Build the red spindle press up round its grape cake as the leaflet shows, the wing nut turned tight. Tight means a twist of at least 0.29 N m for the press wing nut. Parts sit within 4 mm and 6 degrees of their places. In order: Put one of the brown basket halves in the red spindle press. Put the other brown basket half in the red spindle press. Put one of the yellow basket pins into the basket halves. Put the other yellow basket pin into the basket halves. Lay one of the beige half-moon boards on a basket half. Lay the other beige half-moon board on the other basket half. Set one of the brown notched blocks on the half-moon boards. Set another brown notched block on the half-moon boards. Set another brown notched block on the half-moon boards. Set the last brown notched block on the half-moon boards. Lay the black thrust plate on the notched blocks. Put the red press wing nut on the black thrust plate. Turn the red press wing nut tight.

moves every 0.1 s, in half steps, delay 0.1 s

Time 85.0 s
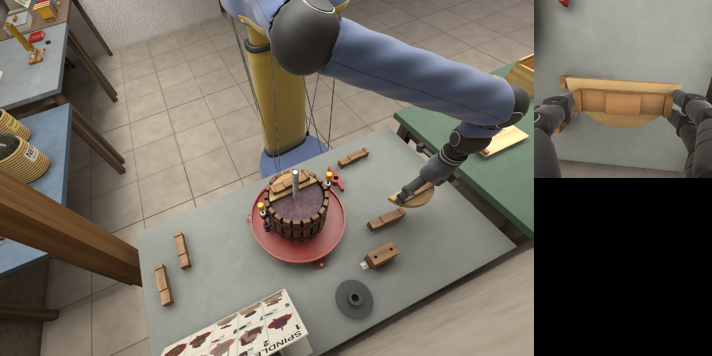C555 R598685357495600508589501546126t500425678i515574679m485574679e504555362

R390436482e391460474
R387438483e393458479
R388438481504502502500e391460485
R388442481e390462491
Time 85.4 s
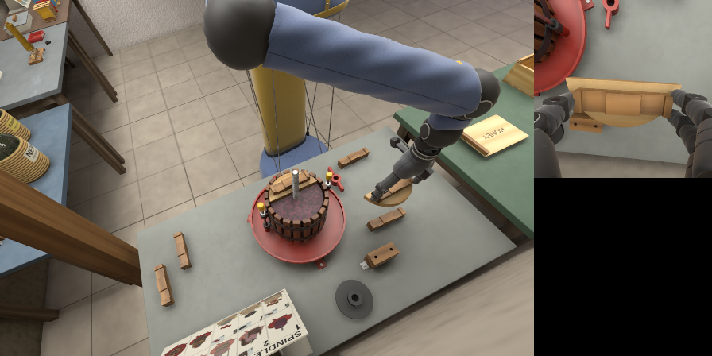C555 R578673354495600507589501545126t500425678i515574679m485574679e486548358

R387446483501502503500
R385448482501504503500
R382454485
R380460484502502501500
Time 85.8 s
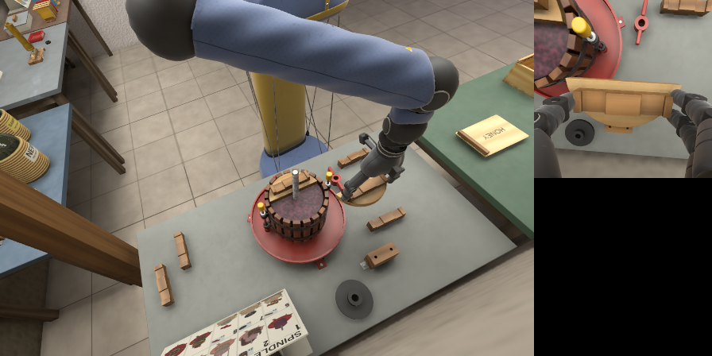C555 R553663350495600508590501543126t500425678i515574679m485574679e461540357

R378468483502502501500
R376476483501504503500e390482521
R377482481e395484526
R389492484499504502500e412476527
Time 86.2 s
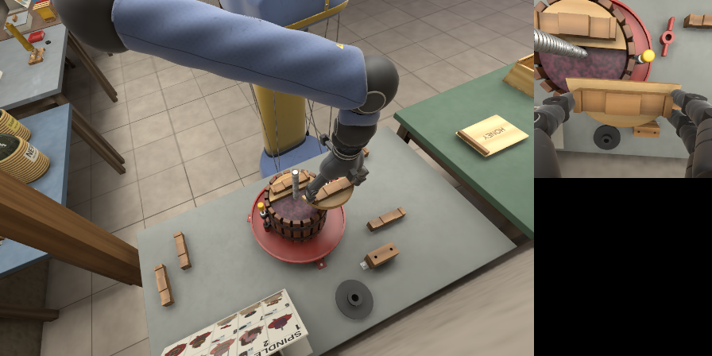C555 R524657345496600508591501541126t500425678i515574679m485574679e429535362

R403504488e430472524
R432520492e456490516
R466536498e482514505
R490536502e501522498
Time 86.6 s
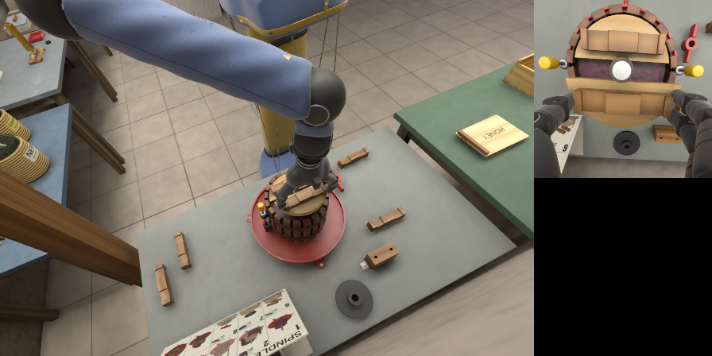C555 R509660343496600508592501540126t500425678i515574679m485574679e419531365

R501518503e505514498
Re498504499
hold
R499492502
